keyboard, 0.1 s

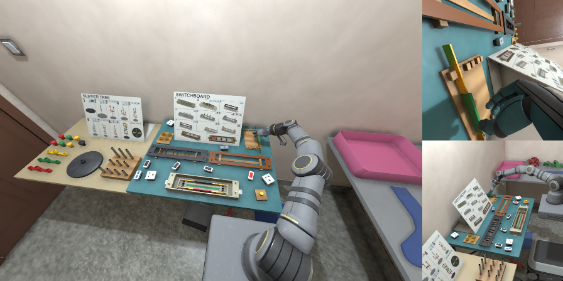R 302 642 623, 4 83 56, -100 0 8, 19, tips 13 23 105, 18 55 106, 3 55 105. Base. Head 8 48. Camera 688, 0 74 67, 100 0 0

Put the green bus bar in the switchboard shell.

> d1 f7 x2 thumb 0 1 0 index 0 -1 0 middle 0 -1 0
